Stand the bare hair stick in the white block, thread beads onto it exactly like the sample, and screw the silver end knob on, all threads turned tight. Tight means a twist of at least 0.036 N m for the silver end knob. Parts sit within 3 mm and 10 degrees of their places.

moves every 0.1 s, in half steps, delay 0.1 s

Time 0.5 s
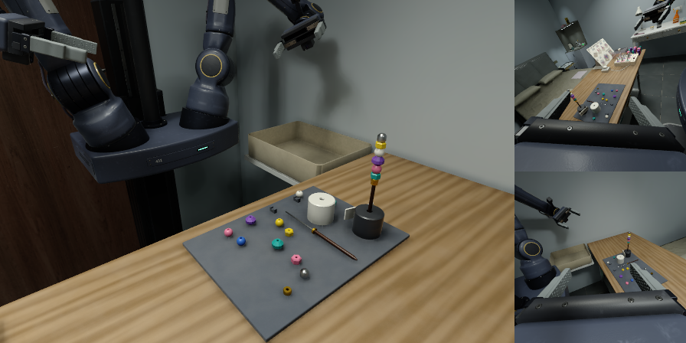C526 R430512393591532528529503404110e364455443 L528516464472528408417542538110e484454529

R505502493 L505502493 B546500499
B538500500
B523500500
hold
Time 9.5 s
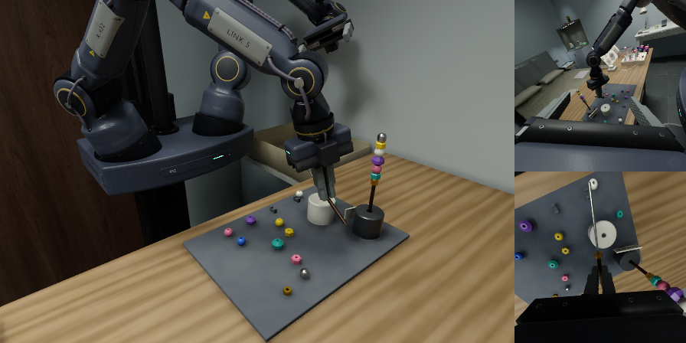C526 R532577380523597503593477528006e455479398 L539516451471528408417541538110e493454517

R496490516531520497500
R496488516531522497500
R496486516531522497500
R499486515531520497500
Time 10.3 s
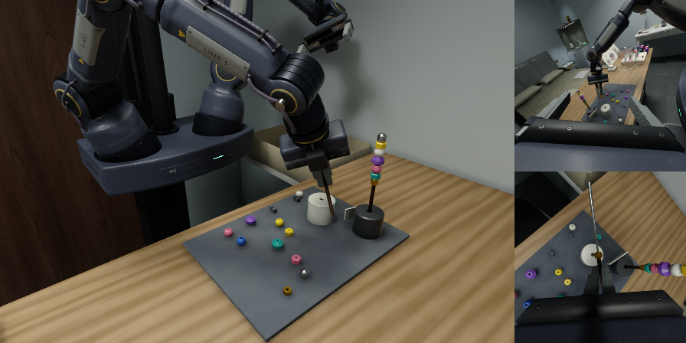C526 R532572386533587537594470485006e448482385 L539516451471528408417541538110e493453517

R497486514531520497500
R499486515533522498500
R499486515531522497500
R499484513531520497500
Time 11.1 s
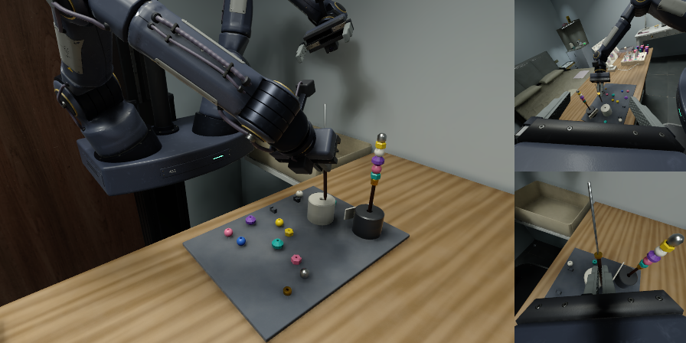C526 R533567392551563558582482446006e440486375 L539516451471528408417541538110e493453517

R498484512531520497500
R500486511530520499500
R501490509526518499500
R500496506520514497500
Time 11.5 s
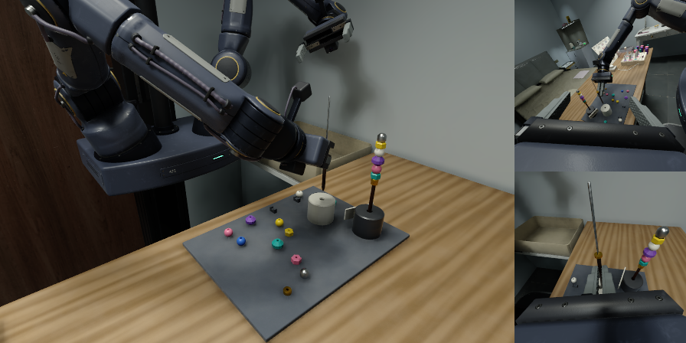C526 R533564394561549562573495432006e435489370 L539516451471528408417541538110e493453517

R499510504512508496500
R497524503
R497520501
hold
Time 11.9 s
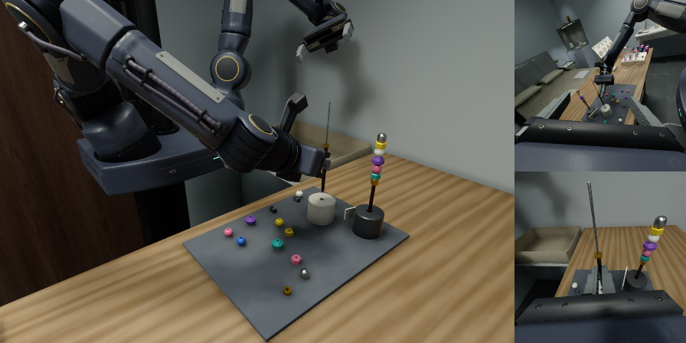C526 R533567394565543562569499428006e433494366 L539516451471528408417541538110e493454517

hold
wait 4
R497506501502500501500
R497516501
R497522501
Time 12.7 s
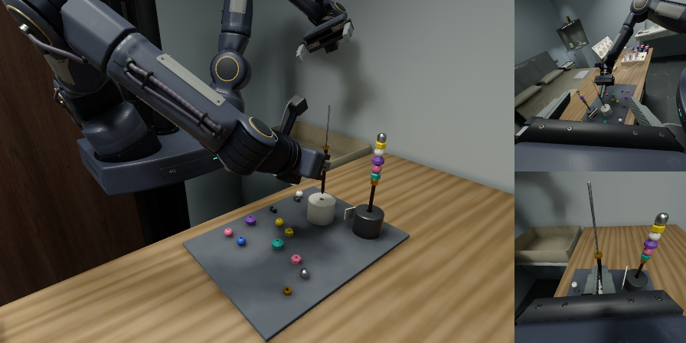C526 R533568394565543562569500428006e434495366 L539516451471528408417541538110e493453517

R498522499
R498524499
R497530501
R497534501
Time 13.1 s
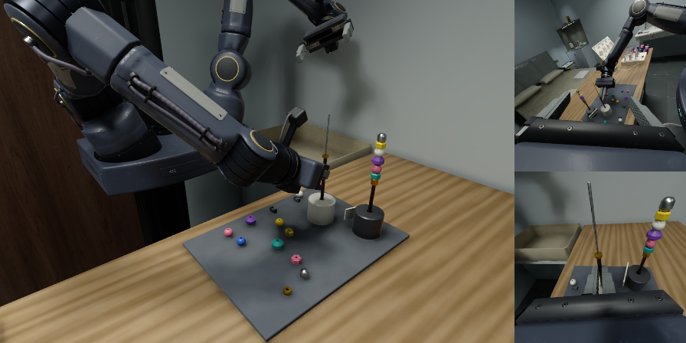C526 R533573394565543563569500428006e435497365 L539516451471528408417541538110e493453517

R497534501
R497526501
R499516502500500500520
R500506500
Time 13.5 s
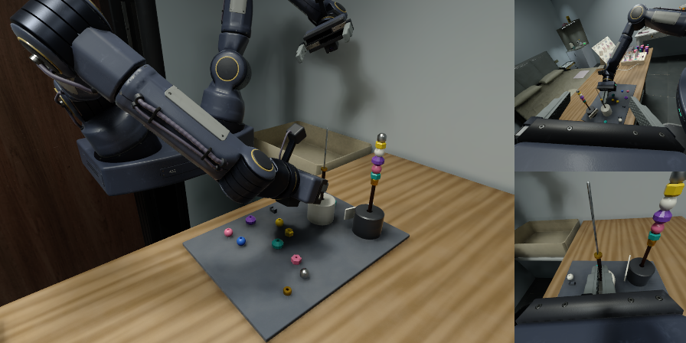C526 R533580394565543563569500428006e436502363 L539516451471528408417541538110e493453517

R498502499
hold
hold
hold
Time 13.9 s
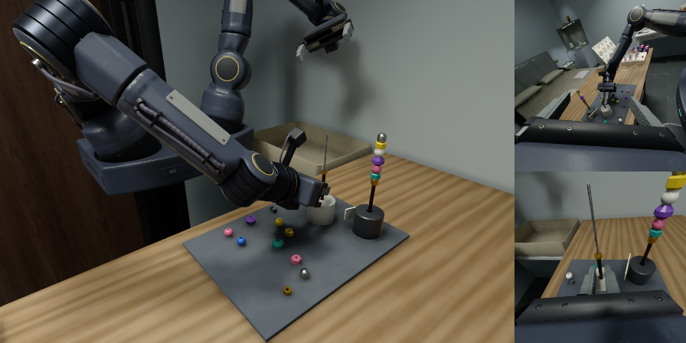C526 R533581394565543563569500428023e436503363 L539516451471528408417541538110e493453517

hold
hold
hold
R485492490
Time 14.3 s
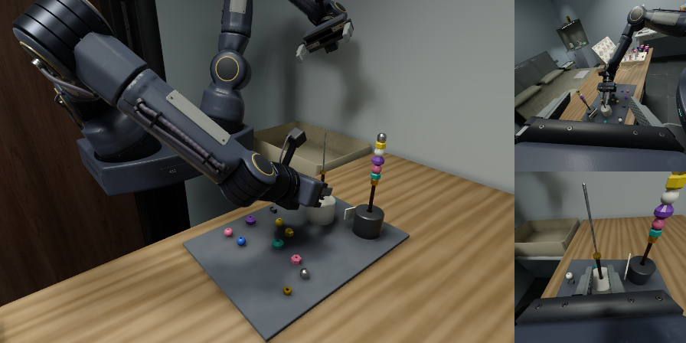C526 R533581394565543563569500428026e436503363 L539516451471528408417541538110e493453517

R473488477500502500503
R461486457499508504500
R458488447497514507500
R466496444498522512500
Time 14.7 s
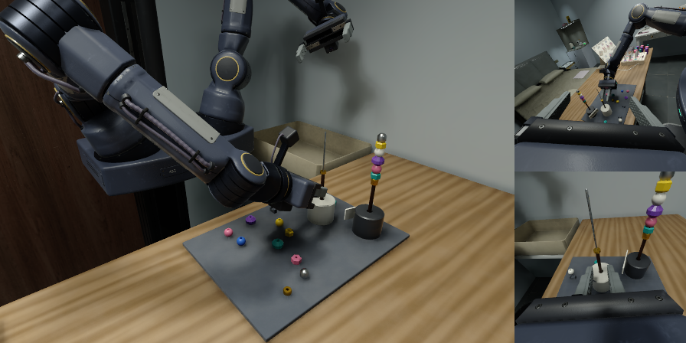C526 R529579390566544561568501426028e432500362 L539516451471528408417541538110e493453517

R479504449497528514500
R485508449496534516500
R483508449495534518500
R483508450495534518500
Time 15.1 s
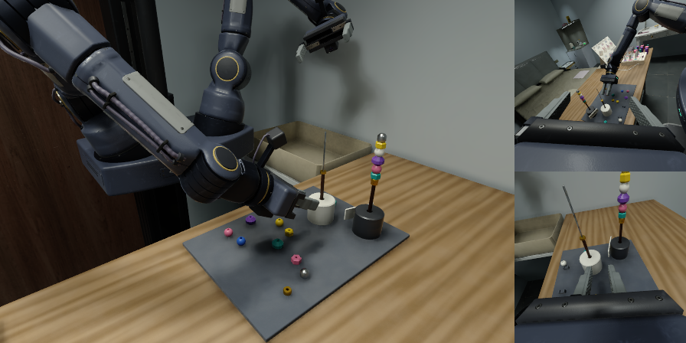C526 R523579378572552546551505414029e426494363 L539516451471528408417541538110e493453517

R483506450496534516500
R482508452496534516500
R481508450495534518500
R483506450495534518500
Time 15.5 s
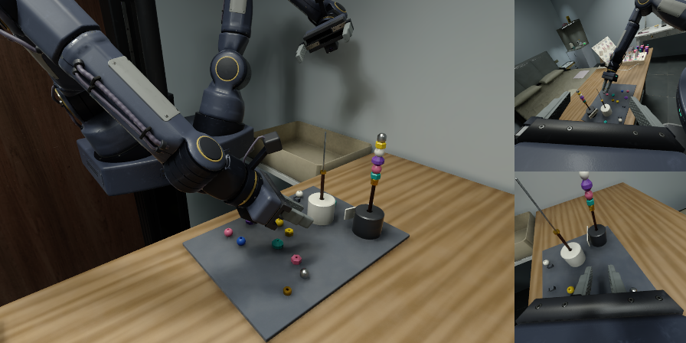C526 R520581367574562526528507404029e424488366 L539516451471528408417541538110e493453517

R483506450496534516500
R481506450496534516500
R478508451495534518500
R478508451495534518500
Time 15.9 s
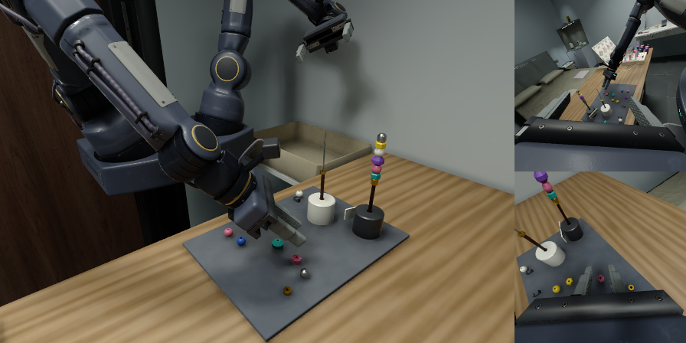C526 R516583357570571507502507400029e426483371 L539516451471528408417541538110e493453517

R480508452495534518500
R481508454496532516500
R483510461495528513500
R485516473496520509500
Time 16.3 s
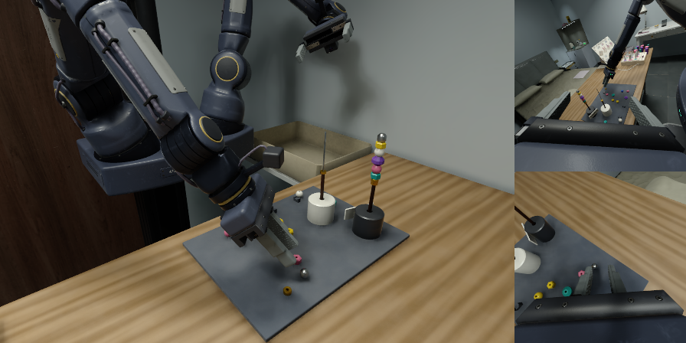C526 R512585346560579489478503403029e434478379 L539516451471528408417541538110e493453517

R491518486498510506500
R496514494
hold
hold
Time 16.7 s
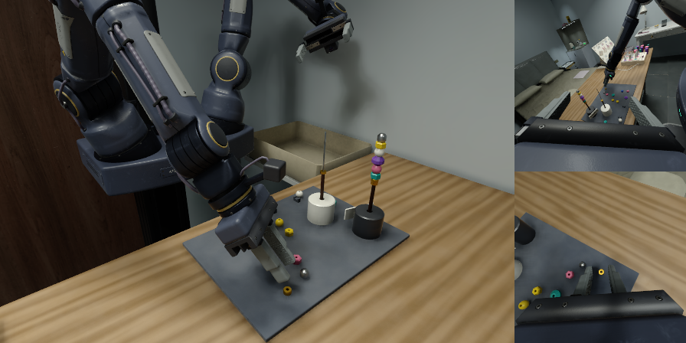C526 R510588342555582482468500405029e439479381 L539516451471528408417541538110e493453517

R497498501
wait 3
R503510499
R505524498
R505534498
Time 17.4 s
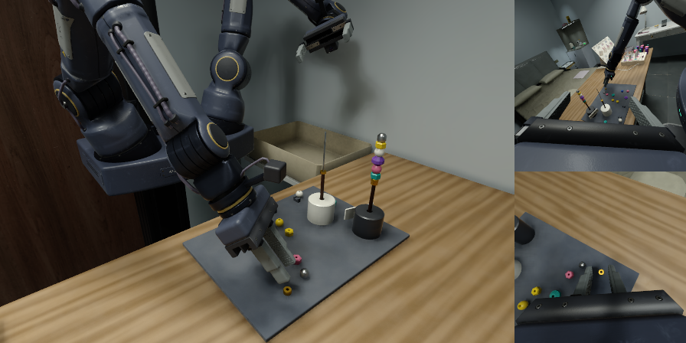C526 R510589342555582482468500405029e439479381 L539516451471528408417541538110e493453517

R505532498501500498500
R503526499
R499520497
R497512501
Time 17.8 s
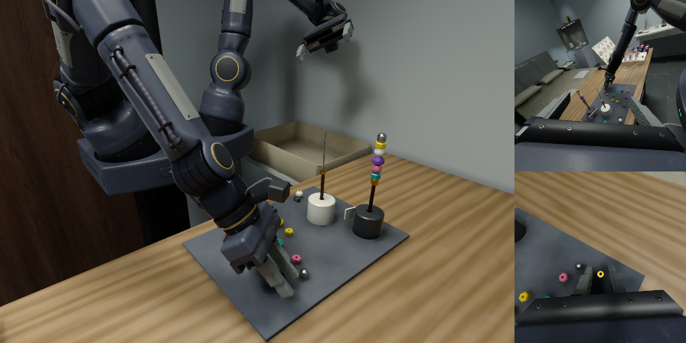C526 R512596341555581482468500405029e439485375 L539516451471528408417541538110e493453517

R499504502
hold
R497498501500500500481
R497498501
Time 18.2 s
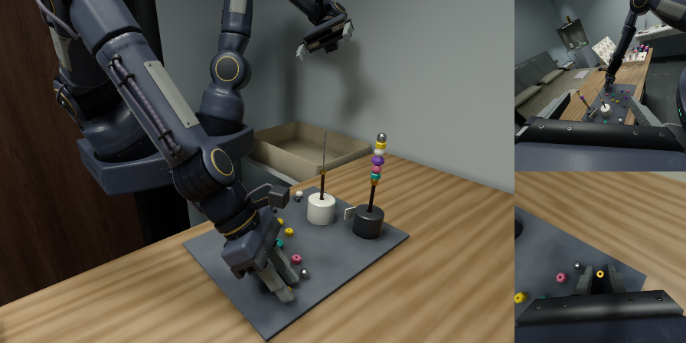C526 R512598341555581482468500405029e438487374 L539516451471528408417541538110e493453517

hold
hold
hold
hold
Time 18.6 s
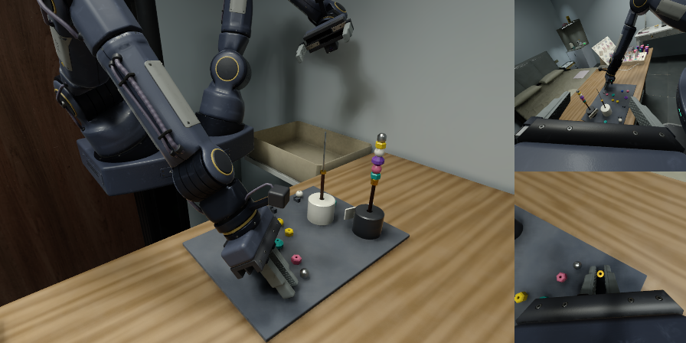C526 R512598341555581482468500405013e438486374 L539516451471528408417541538110e493453517

hold
R498498499500500500496
hold
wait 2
R499484504
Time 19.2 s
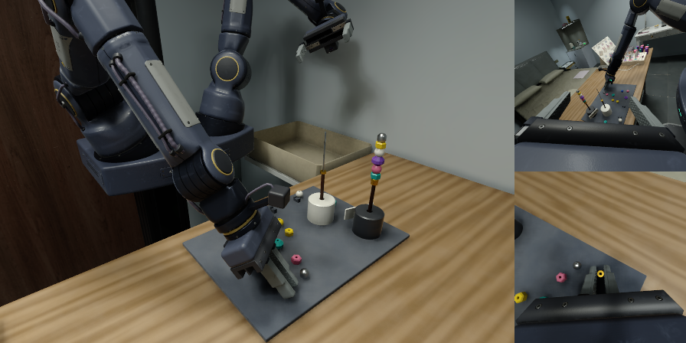C526 R512598341555581482468500405013e438486374 L539516451471528408417541538110e493453517

R499464508
R506442528498496499500
R512426547498494499500
R517426567500492500500
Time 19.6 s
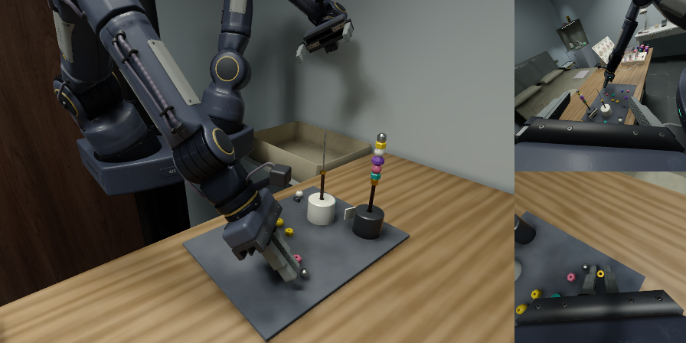C526 R513589345556581482470500405013e439481379 L539516451471528408417541538110e493453517

R521428579500492500500
R522432583500492500500
R522432583500492500500
R522434583502490501500
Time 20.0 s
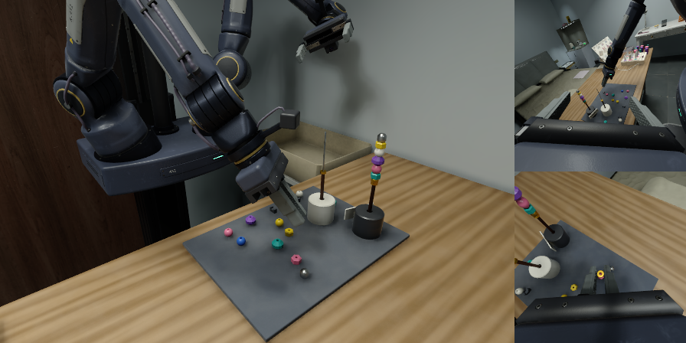C526 R517574361557581485475500403013e441469396 L539516451471528408417541538110e493453517

R522434583499490502500
R522432583500490500500
R522432583500492500500
R520434581500492500500
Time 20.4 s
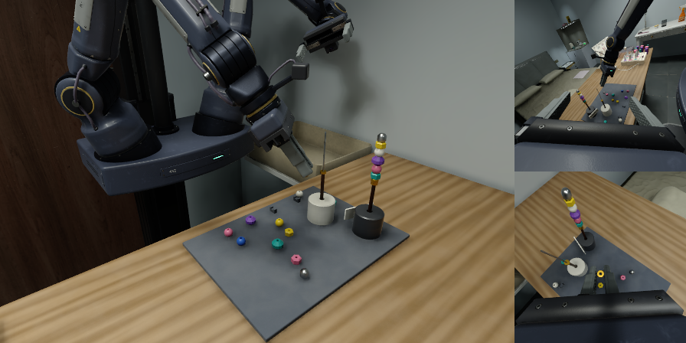C526 R523560378557581490482500402013e440461415 L539516451471528408417541538110e493454517

R521436579500490500500
R521446564500492500500
R520458548500494500500
R520476527
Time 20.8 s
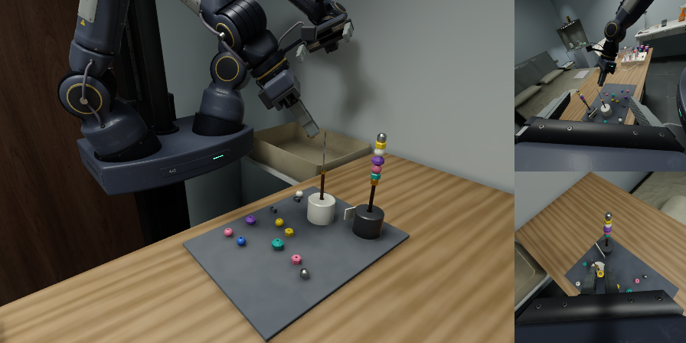C526 R527548393558581493488500401013e437458430 L539516451471528408417541538110e494454517

R520490510
R512498502
hold
hold
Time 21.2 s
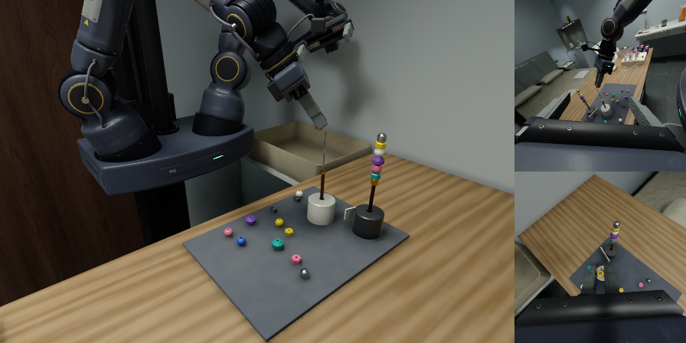C526 R531546395557582493489500401013e439458434 L539516451471528408417541538110e494454517

hold
R498498499
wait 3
R497496501
R498492499
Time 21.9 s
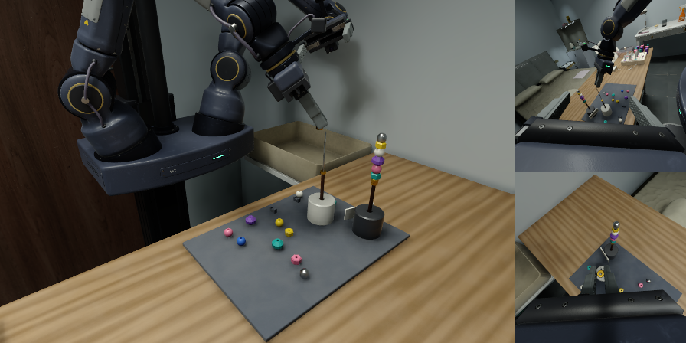C526 R531546395558581493489500401013e439458433 L539516451471528408417541538110e494454517

R501492498
R505494498
R507498498
R508498497
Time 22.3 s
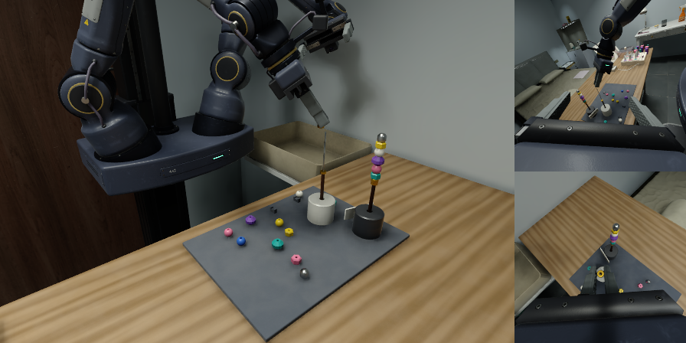C526 R532545395558581493489500401013e439459434 L539516451471528408417541538110e494454517

R507502498
R503506499
R500508500
R498508499
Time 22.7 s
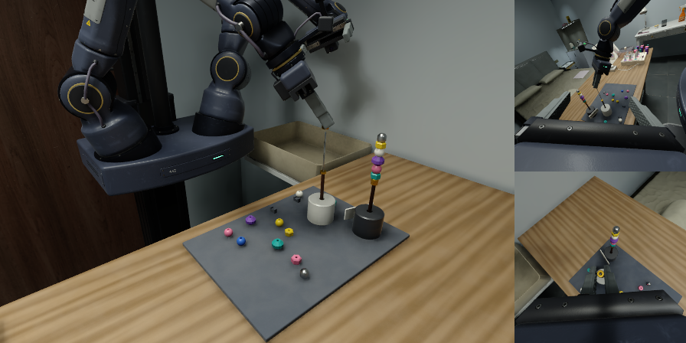C526 R534546395558581493489500401013e441460433 L539516451471528408417541538110e494454517

R498506499
hold
hold
hold
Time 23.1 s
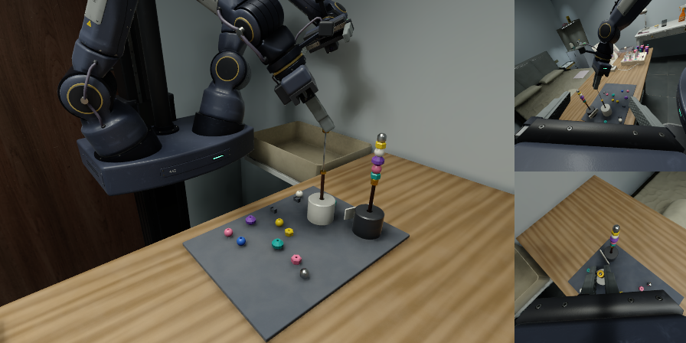C526 R534547394558581493489500401013e442460433 L539516451471528408417541538110e494454517

R496512500
R497528501
R497544501
R498552499
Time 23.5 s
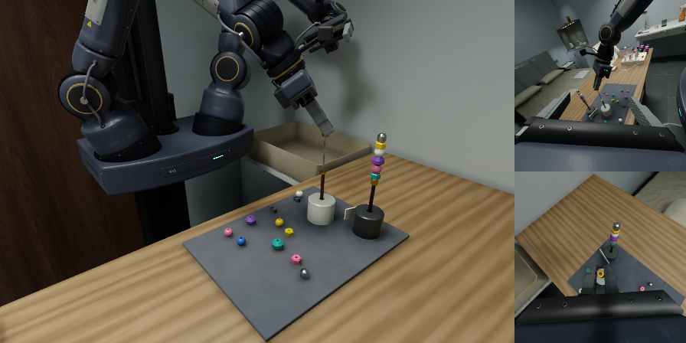C526 R534550394558581493489500401013e443461432 L539516451471528408417541538110e494454517

R498556499
R498556499
R496548500
R496536500500500500521
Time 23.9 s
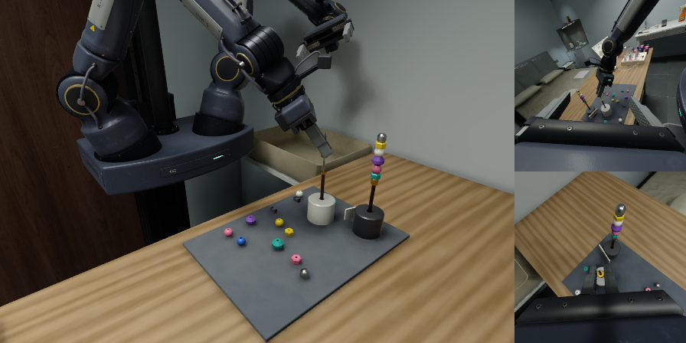C526 R535563394557582493489500401013e448464425 L539516451471528408417541538110e493454517

R497518501
hold
hold
hold
